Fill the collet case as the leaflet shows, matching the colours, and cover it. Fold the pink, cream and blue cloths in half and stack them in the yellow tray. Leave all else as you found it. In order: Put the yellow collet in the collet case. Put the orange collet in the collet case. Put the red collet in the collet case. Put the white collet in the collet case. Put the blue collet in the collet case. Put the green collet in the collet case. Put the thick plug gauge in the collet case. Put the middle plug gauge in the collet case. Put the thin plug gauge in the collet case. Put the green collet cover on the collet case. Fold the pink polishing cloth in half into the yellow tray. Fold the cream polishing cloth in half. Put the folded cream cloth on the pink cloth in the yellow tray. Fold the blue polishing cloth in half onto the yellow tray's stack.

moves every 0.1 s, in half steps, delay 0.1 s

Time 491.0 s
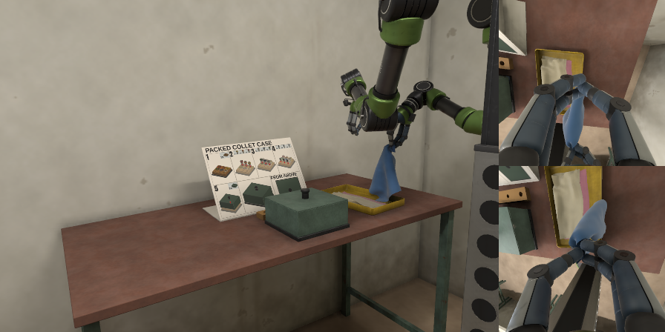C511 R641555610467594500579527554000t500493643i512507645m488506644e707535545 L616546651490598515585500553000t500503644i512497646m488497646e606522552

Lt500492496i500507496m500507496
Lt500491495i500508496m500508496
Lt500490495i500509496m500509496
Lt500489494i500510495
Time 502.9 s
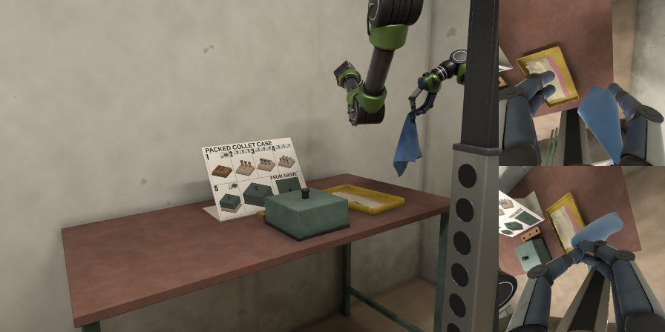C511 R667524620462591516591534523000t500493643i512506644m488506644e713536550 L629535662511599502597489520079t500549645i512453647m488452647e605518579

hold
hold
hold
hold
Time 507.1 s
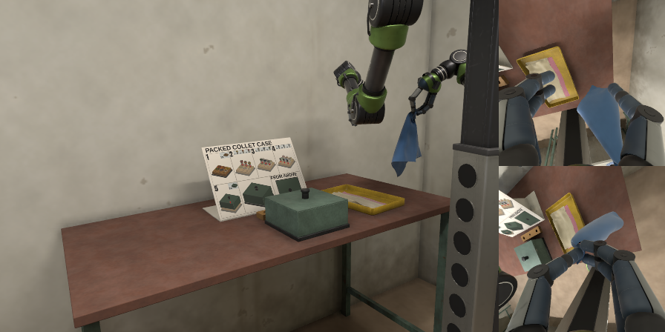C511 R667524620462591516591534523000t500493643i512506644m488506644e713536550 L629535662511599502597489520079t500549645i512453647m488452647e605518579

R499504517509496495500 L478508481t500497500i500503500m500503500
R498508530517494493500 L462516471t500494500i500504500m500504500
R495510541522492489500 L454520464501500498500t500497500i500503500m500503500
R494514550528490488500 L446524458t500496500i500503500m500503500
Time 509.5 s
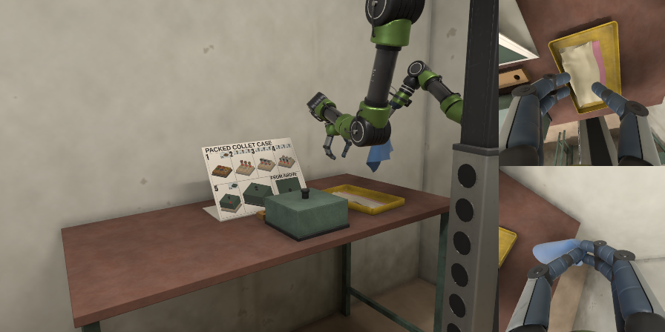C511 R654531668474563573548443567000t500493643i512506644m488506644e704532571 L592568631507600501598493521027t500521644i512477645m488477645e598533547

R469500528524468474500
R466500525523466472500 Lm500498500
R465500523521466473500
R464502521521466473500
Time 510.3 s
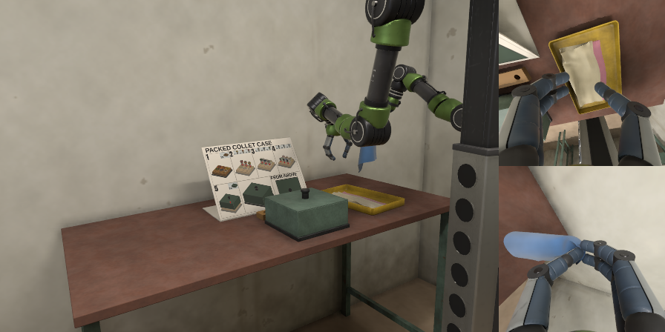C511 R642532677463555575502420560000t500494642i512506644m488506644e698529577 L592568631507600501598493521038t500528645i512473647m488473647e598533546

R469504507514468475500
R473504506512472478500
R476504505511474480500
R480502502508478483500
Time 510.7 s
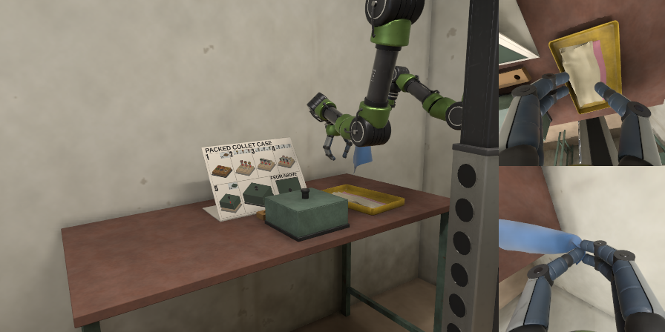C511 R637533678458555572481417552000t500494642i512506644m488506644e695527580 L592568631507600501598493521038t500528645i512473647m488473647e598533546

R485502500504484486500
R492500500503490491500
hold
hold
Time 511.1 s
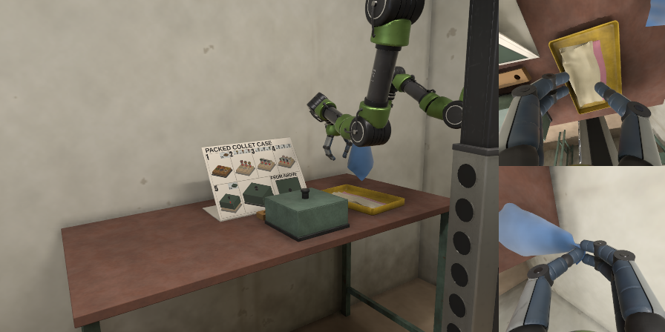C511 R634533679455556570470417547000t500494642i512506644m488506644e693526581 L592568631507600501598493521038t500528645i512473647m488473647e598533546

hold
hold
hold
hold
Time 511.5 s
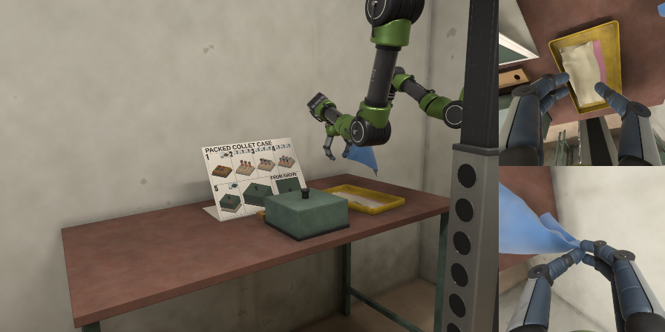C511 R634533679455556570469417547000t500494642i512506644m488506644e693526581 L592568631507600501598493521038t500528645i512473647m488473647e598533546

hold
hold
hold
hold
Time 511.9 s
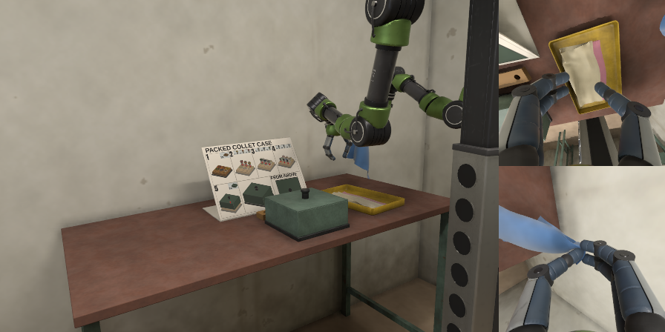C511 R634533679455556570469417547000t500494642i512506644m488506644e693526581 L592568631507600501598493521038t500528645i512473647m488473647e598533546

hold
hold
hold
hold
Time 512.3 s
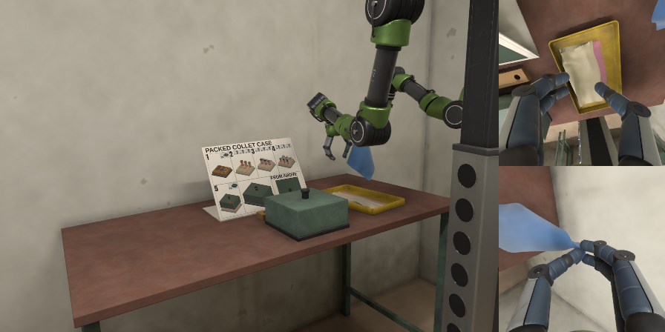C511 R634533679455556570469417547000t500494642i512506644m488506644e693526581 L592568631507600501598493521038t500528645i512473647m488473647e598533546

hold
hold
hold
hold
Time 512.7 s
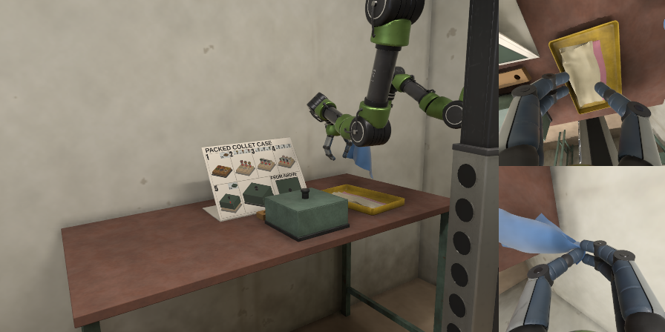C511 R634533679455556570469417547000t500494642i512506644m488506644e693526581 L592568631507600501598493521038t500528645i512473647m488473647e598533546

hold
hold
hold
hold
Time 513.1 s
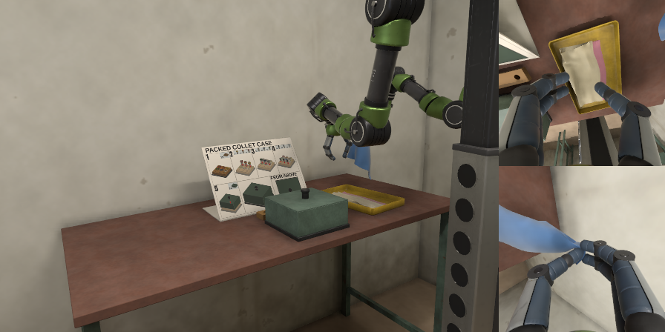C511 R634533679455556570469417547000t500494642i512506644m488506644e693526581 L592568631507600501598493521038t500528645i512473647m488473647e598533546

hold
hold
hold
hold
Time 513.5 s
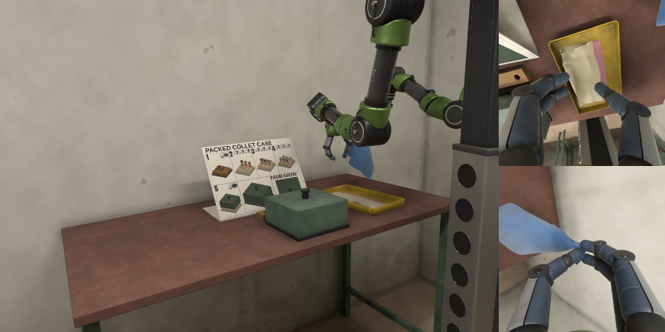C511 R634533679455556570469417547000t500494642i512506644m488506644e693526581 L592568631507600501598493521038t500528645i512473647m488473647e598533546

hold
hold
hold
hold
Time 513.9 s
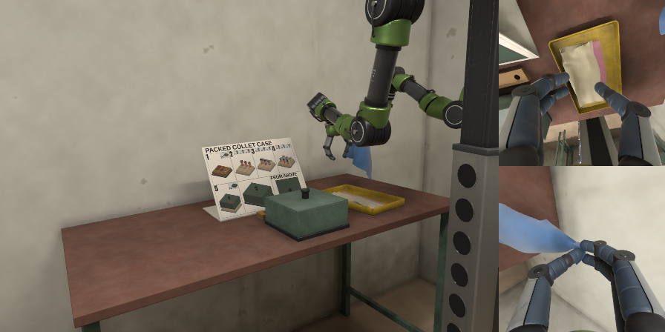C511 R634533679455556570469417547000t500494642i512506644m488506644e693526581 L592568631507600501598493521038t500528645i512473647m488473647e598533546

hold
hold
hold
hold
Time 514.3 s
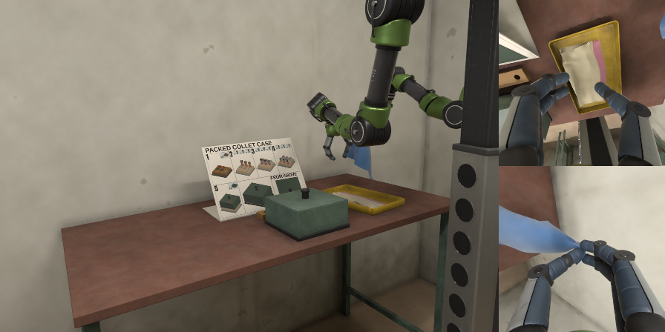C511 R634533679455556570469417547000t500494642i512506644m488506644e693526581 L592568631507600501598493521038t500528645i512473647m488473647e598533546

hold
hold
hold
hold
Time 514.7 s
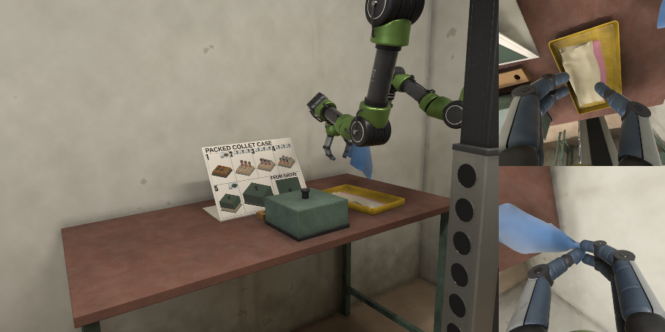C511 R634533679455556570469417547000t500494642i512506644m488506644e693526581 L592568631507600501598493521038t500528645i512473647m488473647e598533546

hold
hold
hold
hold
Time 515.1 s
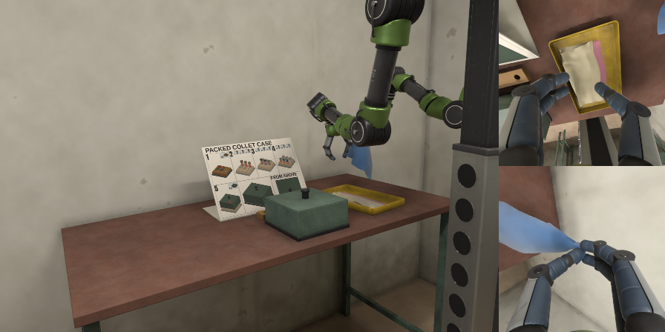C511 R634533679455556570469417547000t500494642i512506644m488506644e693526581 L592568631507600501598493521038t500528645i512473647m488473647e598533546

hold
hold
R507504496
R512510492498500501500
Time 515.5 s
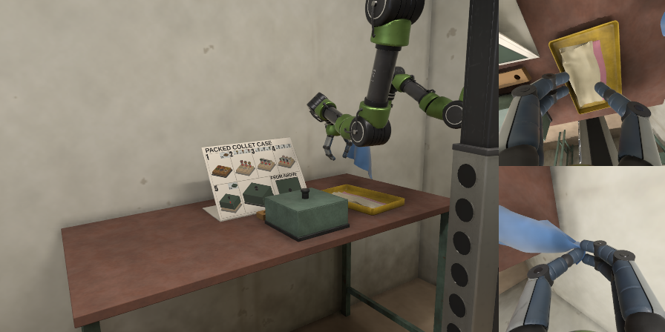C511 R634533679455556570469417547000t500494642i512506644m488506644e693526581 L592568631507600501598493521038t500528645i512473647m488473647e598533546

R517520487
R519528480498500499500
R523536470498500499500
R524540462497500497500
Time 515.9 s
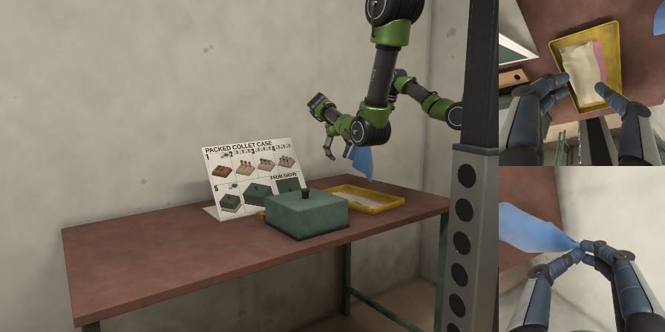C511 R637537677455557569469418548000t500494642i512506644m488506644e694527579 L592568631507600501598493521038t500528645i512473647m488473647e598533546

R528544454495500497500
R531548449493500496500
R534552444493500496500
R535556442492500494500
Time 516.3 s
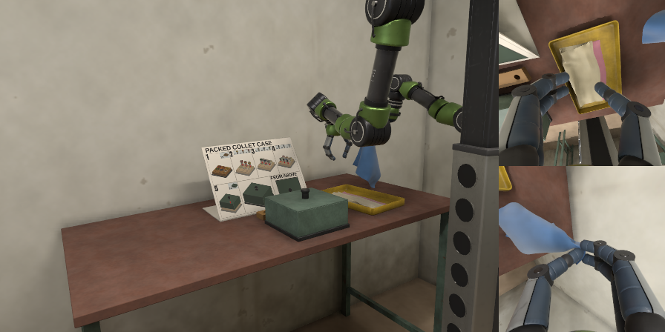C511 R641544670456560567468420551000t500494642i512506644m488506644e698530573 L592568631507600501598493521038t500528645i512473647m488473647e598533546

R538560437492500494500
R538564437490500495500
R539568434490500493500
R539570434490500493500
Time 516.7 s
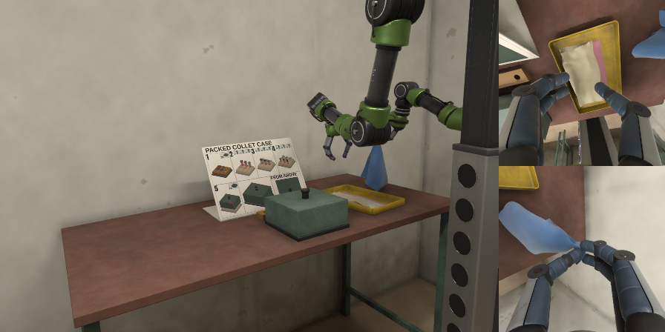C511 R647554660458564564465424554000t500494642i512506644m488506644e703533564 L592568631507600501598493521038t500528645i512473647m488473647e598533546

R540570432490498493500
R540572432490498493500
R540572432490500493500
R540572432490500493500
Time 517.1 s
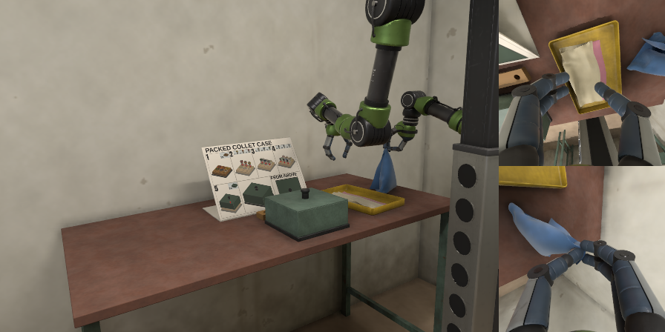C511 R653566650461570560462428558000t500494642i512506644m488506644e708535554 L592568631507600501598493521038t500528645i512473647m488473647e598533546

R540572432490500493500
R540572432490500493500
R541570434490500495500
R541570434490500495500
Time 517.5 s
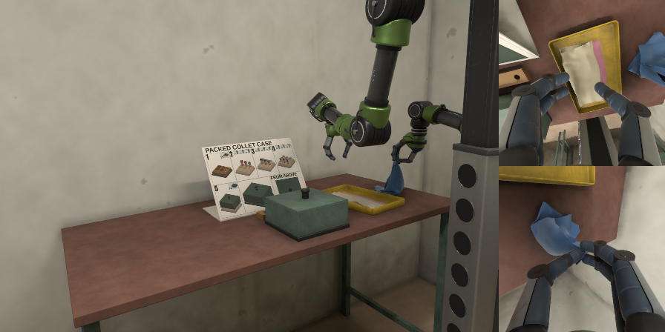C511 R659578639464575556459433562000t500494642i512506644m488506644e713536545 L592568631507600501598493521038t500528645i512473647m488473647e598533547

R541568434488500493500
R539566434488500493500
R537562435490500493500
R537558435490500493500
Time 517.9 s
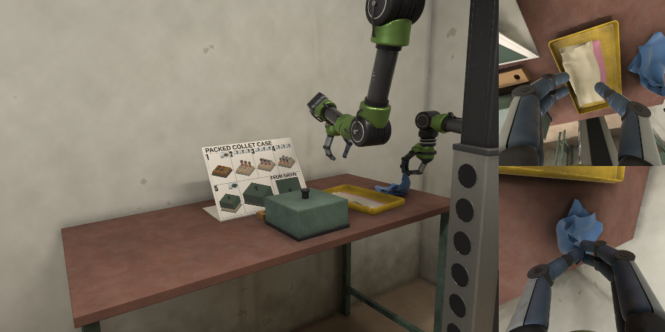C511 R666589628466579551457439566000t500494642i512506644m488506644e718536537 L592568631507600501598493521038t500528645i512473647m488473647e598533547

R536554439490500493500
R535550442490500493500
R532544445492500494500
R530538447493500496500
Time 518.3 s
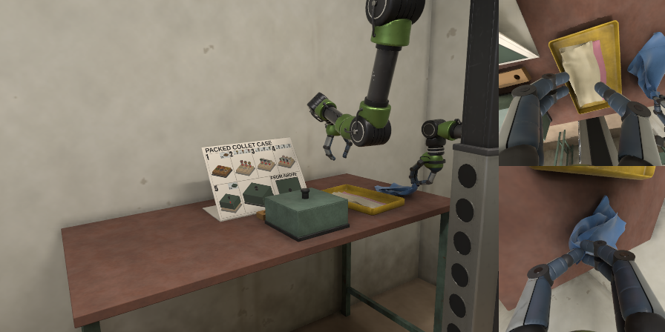C511 R672598619470583546455445570000t500494642i512506644m488506644e721535530 L592568631507600501598493521038t500528645i512473647m488473647e598533547

R528530452494500495500
R524524460495500497500
R518516470
R512510478
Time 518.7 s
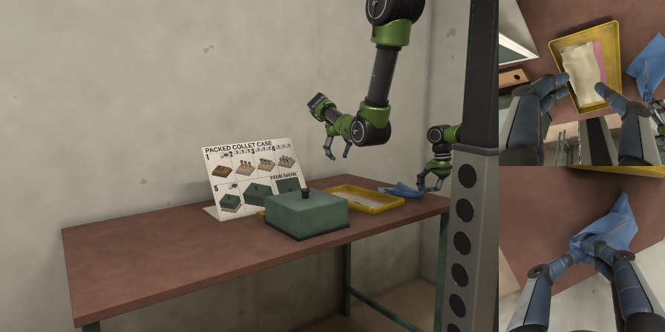C511 R676603611471585544454448571000t500494642i512506644m488506644e724534525 L592568631507600501598493521038t500528645i512473647m488473647e598533547

hold
R504502493
hold
hold
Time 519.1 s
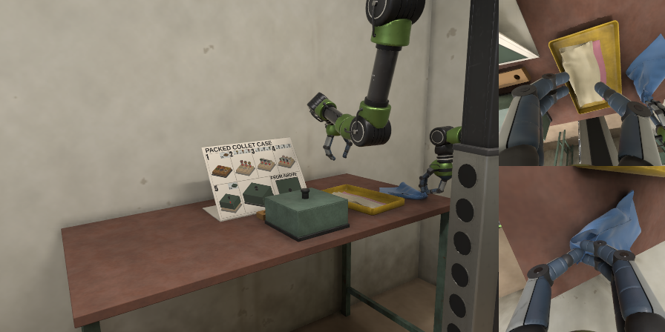C511 R677604609471585543453448572000t500494642i512506644m488506644e725533523 L592568631507600501598493521038t500528645i512473647m488473647e598533547

L504500499
L520506503501498502500
L540514507501494502500
L567524514499488504500
L587530518499486504500
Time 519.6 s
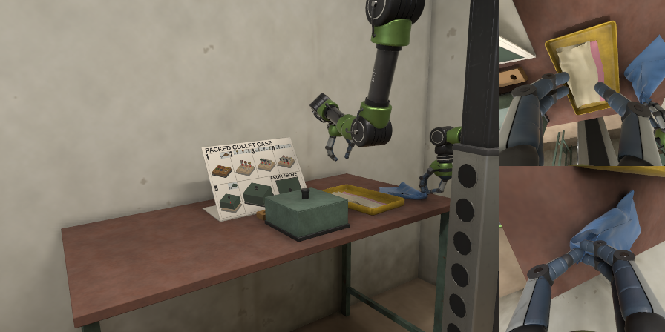C511 R677604609471586543453448572000t500494642i512506644m488506644e725533523 L596569632506600501597494522038t500528645i512473647m488473647e599533546

L600534523500484506500
L605536525500482506500t500499500i500501500m500501500
L605538525500482506500
L605540525499482504500
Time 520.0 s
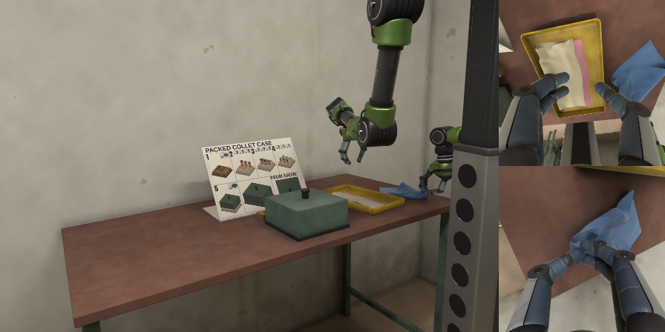C511 R677604609471586543453448572000t500494642i512506644m488506644e725533523 L611575636502600500595498531037t500528645i512474647m488473647e603533545

L605544523499484504500
L604548519499484504500t500499500i500501500m500501500
L603554516500484506500
L601556512498484507500
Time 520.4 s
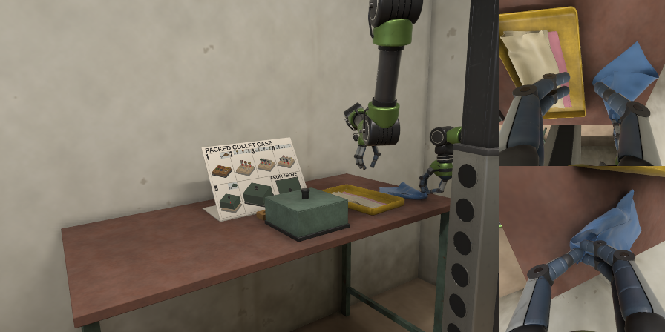C511 R677604610471586543453448572000t500494642i512506644m488506644e725533523 L628583640499600499592501540035t500527645i512475647m488474647e607533547

L599558510498486507500
L599558510498486507500
L597560511498486507500
L593564510497486505500
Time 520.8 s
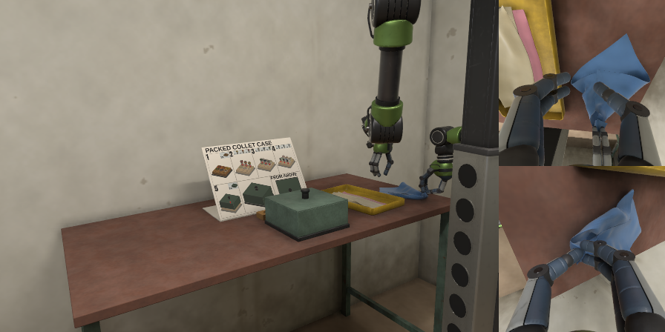C511 R677604609471585543453448572000t500494642i512506644m488506644e725533523 L644592642495600497588506547034t500526645i512475647m488475647e611532551

L576570509497488505500
L556574504499490504500
L534570501
L516556499
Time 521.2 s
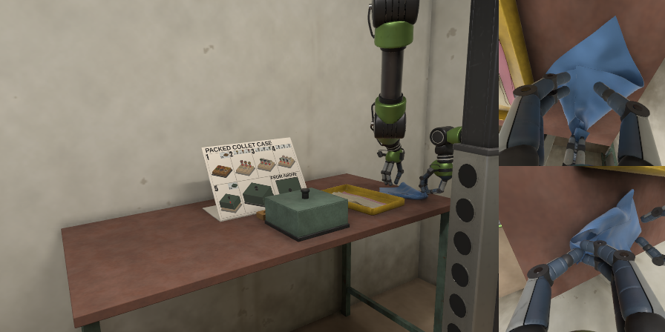C511 R677604610471585543454448572000t500494642i512506644m488506644e725533523 L656604644491599494584510553034t500526645i512475647m488475647e617529557

L506534498
hold
L499506498500500500500
hold
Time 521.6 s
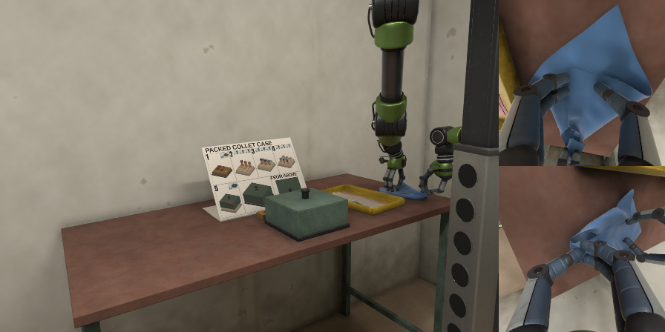C511 R677604610471585543454448572000t500494642i512506644m488506644e725533523 L658610644491599495584510554034t500526645i512475647m488475647e619528559

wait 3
L498500499
hold
L497500497
L497500497
hold
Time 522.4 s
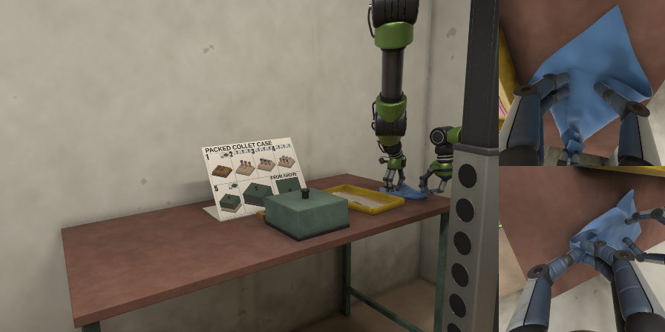C511 R677604610471585543454448572000t500494642i512506644m488506644e725533523 L657610644491599494584510554034t500526645i512475647m488475647e619528560

hold
L499500498
L500502500
L502502501
L507500502
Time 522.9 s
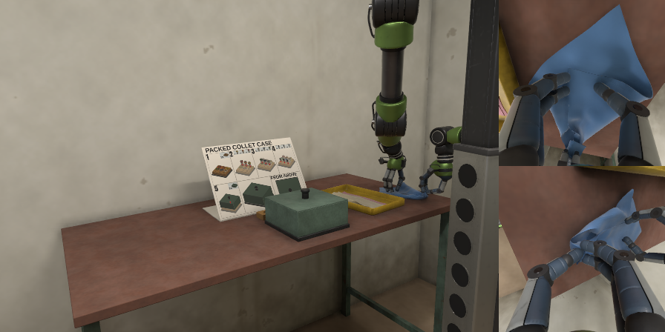C511 R677604610471585543454448572000t500494642i512506644m488506644e725533523 L657610644491599494584510554034t500526645i512475647m488475647e619528560

L510500505
L513500509
L515500510
L520502511
